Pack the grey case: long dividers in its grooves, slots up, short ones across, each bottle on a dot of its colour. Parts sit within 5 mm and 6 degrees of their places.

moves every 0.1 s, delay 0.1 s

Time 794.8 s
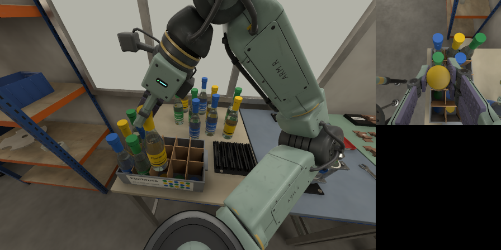C542 R477548307443582506510500599029e575563299 E506542

R500504500
R500510500
R501519500
R501526500
R501536500
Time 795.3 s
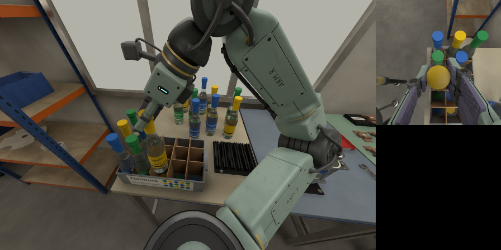C542 R477553307443582506510500599029e576566299 E506542

R500542500
R500539500
R501529499
R501520499
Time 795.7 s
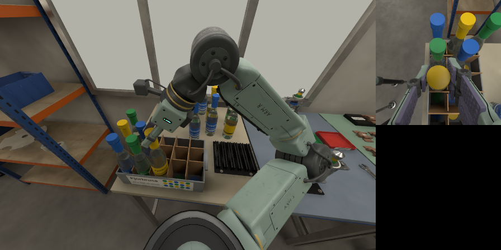C542 R477569307443582506510500599029e579579297 E506542

R501512500
R500506500
hold
hold
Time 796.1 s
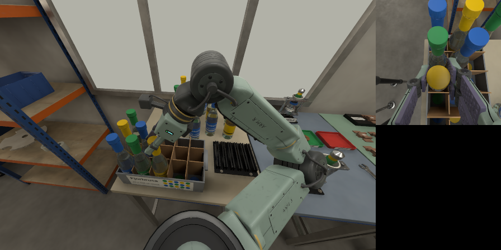C542 R477575307443582506510500599030e580584296 E506542

R500499500
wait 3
R500500500500500500516
hold
hold
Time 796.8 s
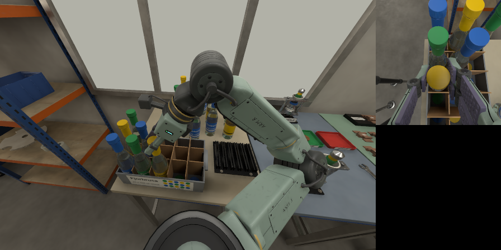C542 R477575307443582506510500599030e580584296 E506542

hold
hold
hold
R500498500
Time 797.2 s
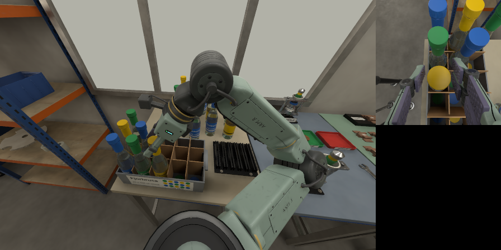C542 R477575307443582506510500599046e580584296 E506542

R500493500
R500485500
R500473500
R500467501
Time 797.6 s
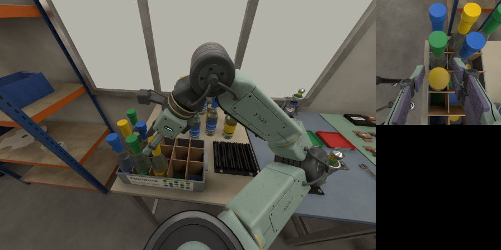C542 R477571307443582506510500599046e580581297 E506542

R501469505500501500500
R502479513500502501500
R503489526500505501500
R504497539500508500500
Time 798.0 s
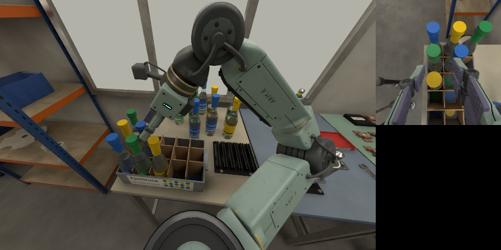C542 R478560311443582507512500599046e578572298 E506542

R506500548500511500500
R507501552500512500500
R507500554500512500500
R506500555501512500500
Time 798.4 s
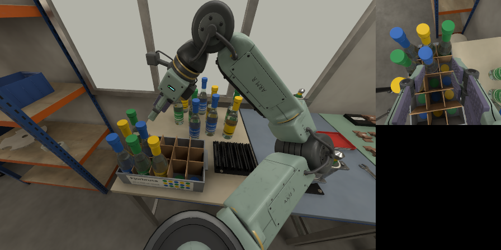C542 R480559330444582515526501596046e577571299 E506542

R506500555501512500500
R507500555501512500500
R507500554501512500500
R507500554501513500500
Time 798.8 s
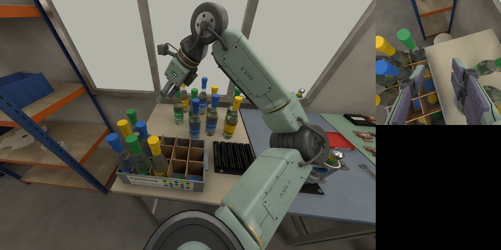C542 R482559353447582523542501591046e574568303 E506542

R507500554501513500500
R507500555501513500500e486492513
R507500554501512500500e484493515
R507501553501512500500
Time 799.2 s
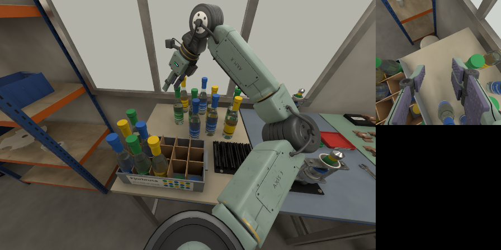C542 R485559375452582532556501583046e569564307 E506542

R506501549501511500500
R505500541501509500500
R503500529501507500500
R502500517
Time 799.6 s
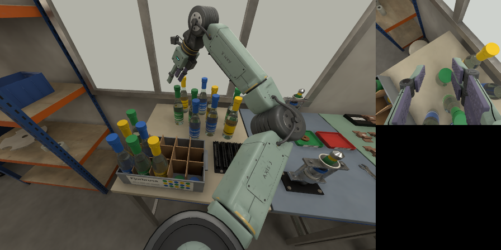C542 R487560393457582538567501574046e562561313 E506542

R501499508501502500500
hold
hold
hold
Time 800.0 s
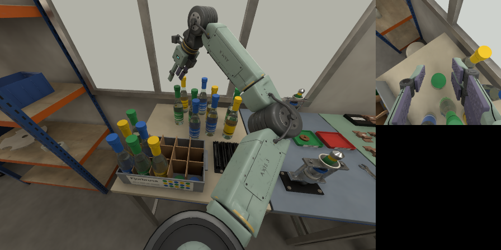C542 R487559396458582539569500573046e560560314 E506542

R500505500
R500511500
R500521500
R501528500
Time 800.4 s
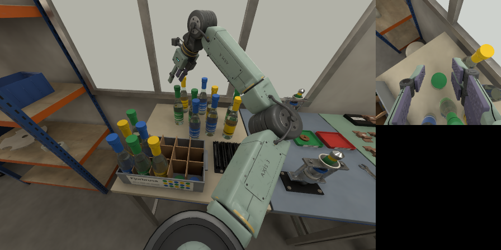C542 R487562396458582540569500573046e561561314 E506542

R501530500
R500527499
R500520500
R500514500
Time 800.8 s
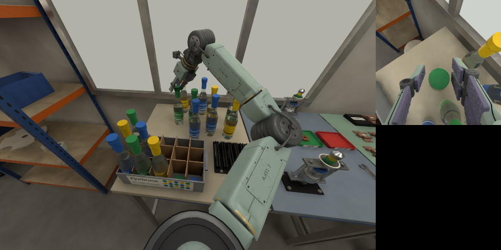C542 R487574396458582540569500572046e564568313 E506542

R500507500
hold
hold
R500500500500500499460
R500500500500500499460
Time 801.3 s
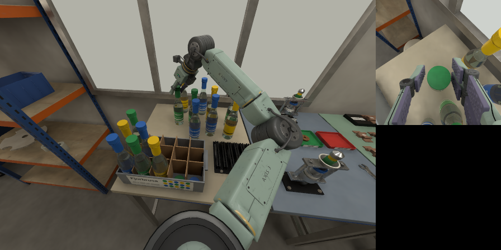C542 R488577396458582540569500572046e565570312 E506542

R500500500500500500460
R500500500500500500460
hold
hold
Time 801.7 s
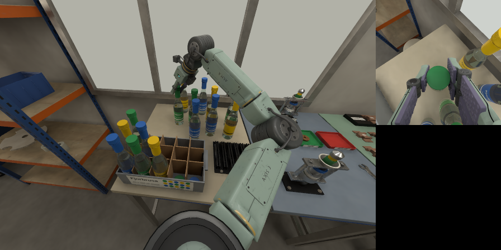C542 R488577396458582540569500572030e565570312 E506542

hold
hold
R500499500
R500494500
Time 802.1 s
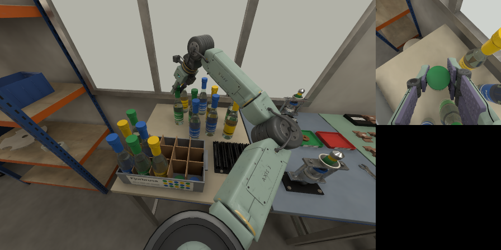C542 R488577396458582540569500572030e565570312 E506542

R500486499
R499473496
R499462491
R498457480500495500500e496483498
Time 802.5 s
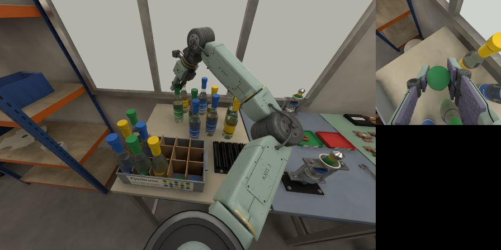C542 R487570395459582539569500573030e564567312 E506542

R496461468500490500500
R495467460501487501500
R494470455501487500500
R494475452500487500500
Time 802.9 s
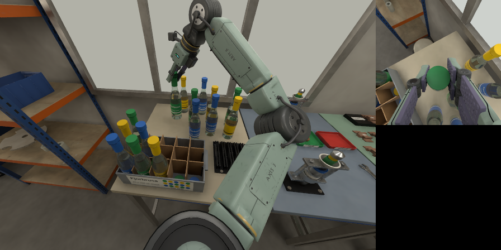C542 R486554382453582534558500581030e564560311 E506542

R493478450500486500500
R494483448500486500500
R494487446500486500500
R493492446500486500500
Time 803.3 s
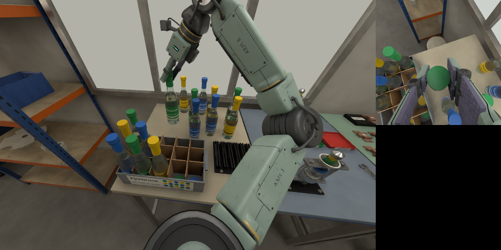C542 R483546361448582525542499591030e567558307 E506542

R493496447500487500500
R493498447500487500500
R493500446499487500500
R494503449499487500500e504511500
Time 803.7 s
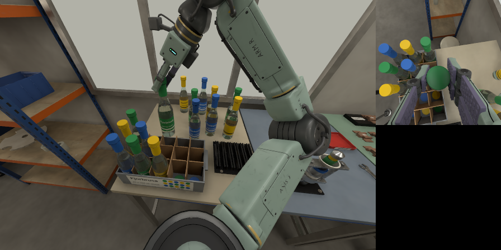C542 R481545340445582515525499597030e570560304 E506542

R495506456500489500500e503512501
R496507469500492500500e503510500
R498505480499494500500e503506499
R499502491
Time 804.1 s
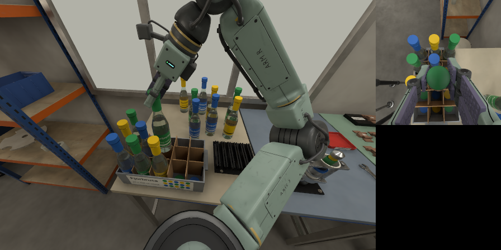C542 R479547324443582507512500599030e572564304 E506542

R500500497500499500500
R500500500
hold
hold
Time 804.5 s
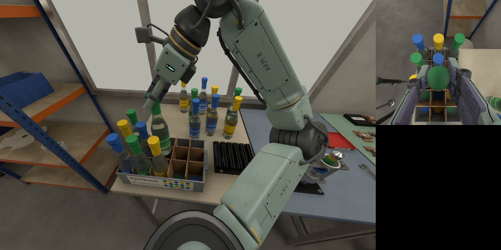C542 R479548322443582506510500600030e572565303 E506542

R501502500
R501506500
R501512500
R500517500
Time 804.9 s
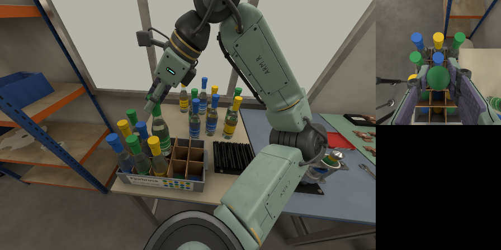C542 R479550322443582506510500600030e573566303 E506542

R500525500
R501532500
R501536500
R501537499
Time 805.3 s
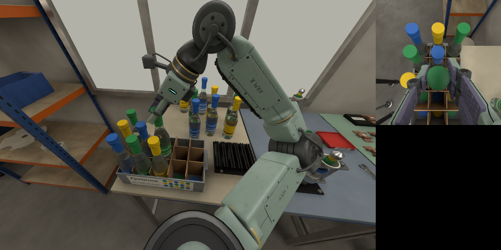C542 R479562323443582506510500599030e575574302 E506542

R500530500
R500522500
R501514499
R501509499
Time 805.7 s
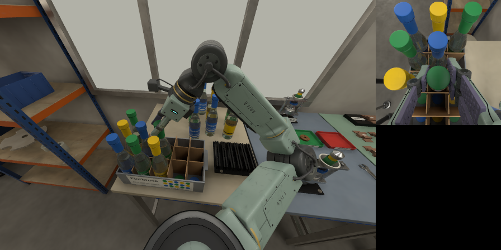C542 R478574323443582506510500600030e577584301 E506542

R501504500
hold
hold
hold
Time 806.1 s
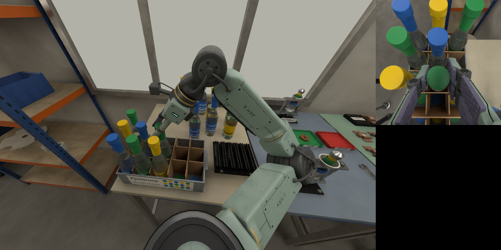C542 R479575323443582506510500599030e578586300 E506542

R500499500500500500500
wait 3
R500500500500500500516
hold
hold
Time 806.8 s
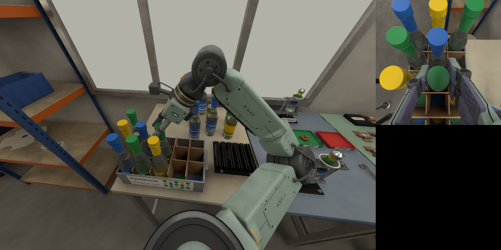C542 R479575323443582506510500599031e578586300 E506542

hold
hold
hold
hold
R500496500
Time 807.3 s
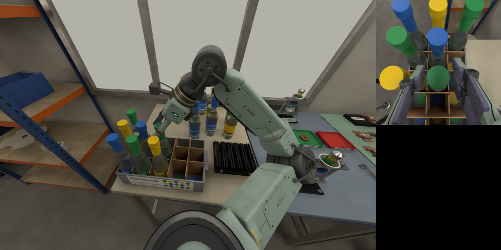C542 R479575323443582506510500599046e578586300 E506542

R500491499
R500479499
R500468501
R505466506500501500500
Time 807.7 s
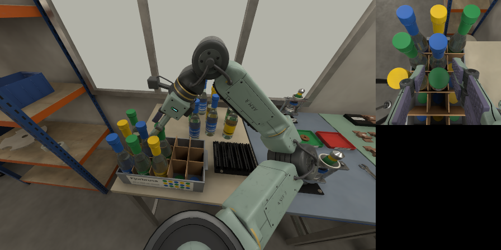C542 R479569323443582506510500599046e577583301 E506542

R510474513500503500500
R519485525500505500500
R526494536500507500500
R532500542500509500500e511496484
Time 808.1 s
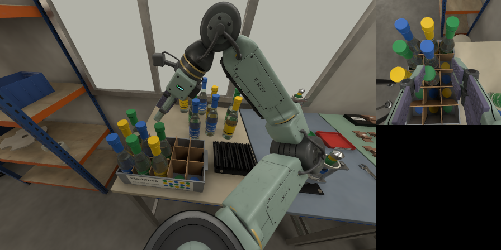C542 R484560330443582508515500599046e576575301 E506542

R533501543500509500500e511492483
R534500543501509500500
R534501544501509500500
R532501542500509500500
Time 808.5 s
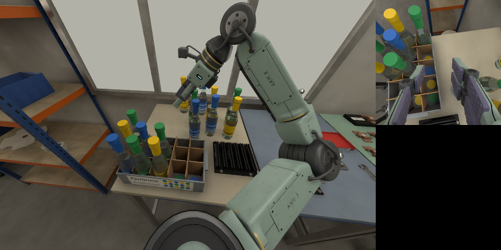C542 R498560348444582515527500596046e580574296 E506542

R529500539500509499500
R521500529501507499500
R514501518501504499500
R507501509
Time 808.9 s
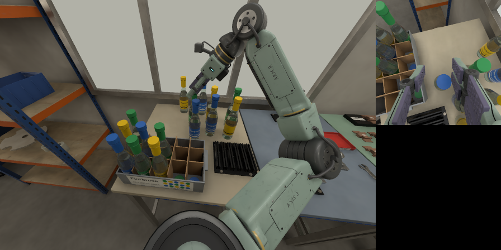C542 R508560362446582521537501593046e579573297 E506542

R503500504
hold
hold
R499505500
R499510500
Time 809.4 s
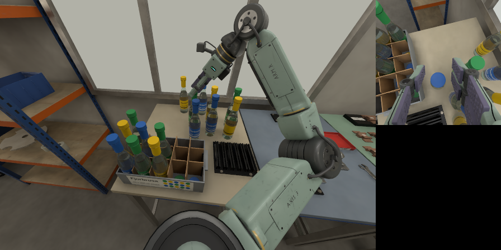C542 R509560363447582521537500593046e579572297 E506542

R499520500
R500527500
R500529500500501501500
R500525499
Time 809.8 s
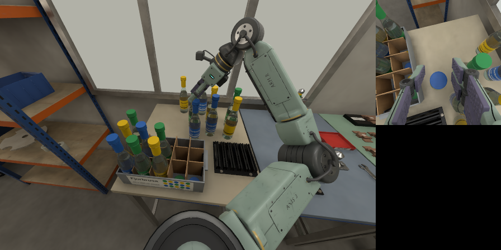C542 R509568363447582521537500593046e581578296 E506542

R500519499
R500513500
R500506500
hold
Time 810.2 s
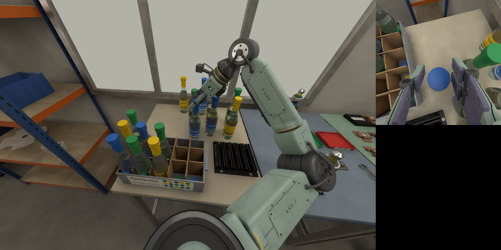C542 R509576363446582522538500592046e582584293 E506542

hold
R500500500500500499460
R500500500500500500460
R500500500500500500460
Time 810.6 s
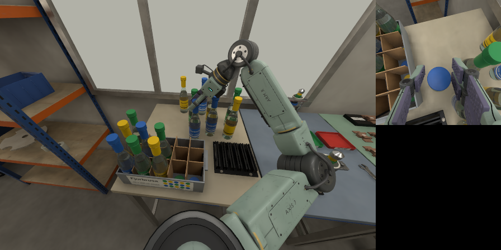C542 R509576363447582522538500592045e582584293 E506542

R500500500500500500460
hold
hold
hold
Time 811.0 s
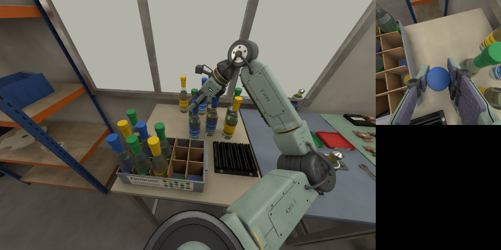C542 R509576363447582522538500592030e582584293 E506542

hold
R500499500
R500494500
R500487500
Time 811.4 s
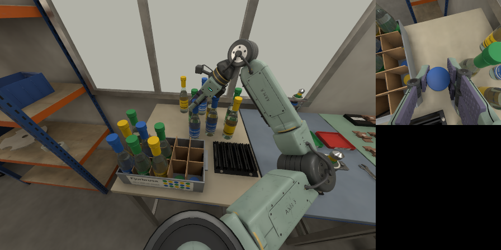C542 R509576363447582522538500592029e582584293 E506542

R500473500
R501460499
R501451499
R498447498e493455499
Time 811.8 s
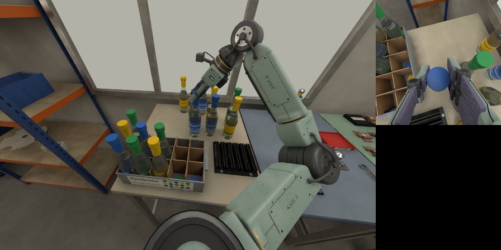C542 R509565363447582521538501593029e581577295 E506542

R492452494501498500500e493457496
R484462486501496500500
R474476478501493500500
R465487470501490500500
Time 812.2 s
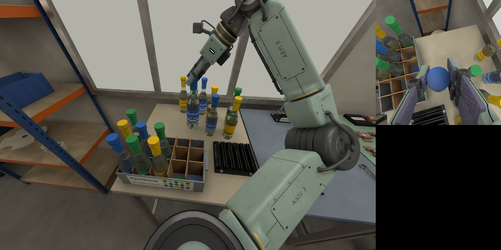C542 R505547359446582520534500594029e577561296 E506542

R461495466500488500500
R459498465500488500500
R463502469500489500500
R468505472500491500500
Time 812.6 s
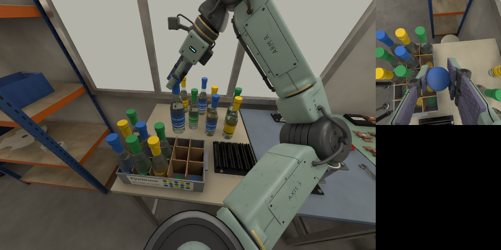C542 R489545346444582511519500598029e574558299 E506542

R477506479500493501500
R486505488500496500500
R494503494500498500500
hold
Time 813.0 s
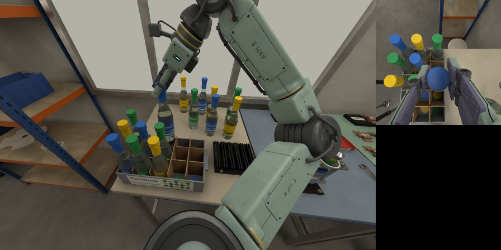C542 R480548338443582507511500599029e573559301 E506542

hold
hold
R501502501499500500500
R501507501
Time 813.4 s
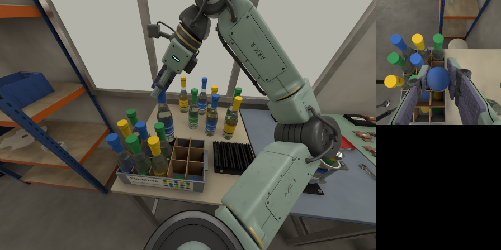C542 R480548338443582506511500599029e573559301 E506542

R500513500499500500500
R500517500
R500525500
R501532500
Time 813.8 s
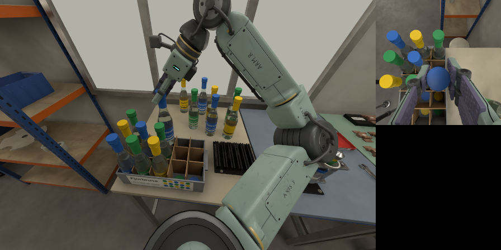C542 R480554338443582506511501599029e574563301 E506542

R501536499
R501536499
R501530500
R501522500
